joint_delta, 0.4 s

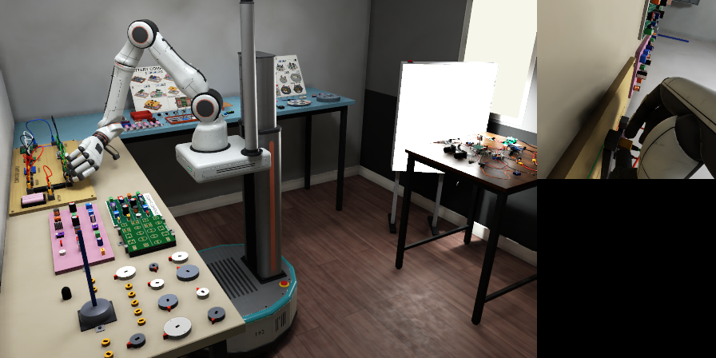R joints 28 32 126 -61 -77 -28, 628 -33 892, 89 10 -44, -11 99 1, 7, tips 25 46 155, 25 86 156, 9 62 105, -14 57 93, -30 56 84. Torso joints 529. Base. Camera 620 1661 1516, -41 -82 -39, -89 45 -2

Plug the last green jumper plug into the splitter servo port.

R513380600490540537509t499492500i499508500m500500501r500500500l500500500 B500500500
